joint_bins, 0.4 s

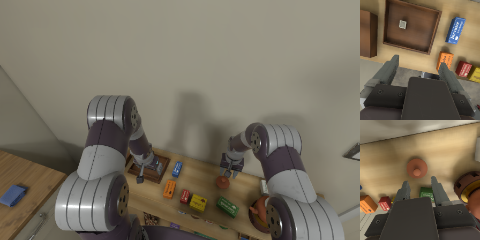R joints -15 47 21 82 -1 31 16, 485 -80 110, -2 -2 -100, 0 -100 2, 50. L joints 16 11 48 106 -24 1 8, 385 282 149, 21 7 -97, -1 -100 -7, 94. Torso joints 841. Base. Camera 22 25 872, 69 21 -69, 29 -96 0

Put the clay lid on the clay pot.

126 139 129 120 128 124 130 136 128 128 127 128 128 128 128 255 128 128 128 128
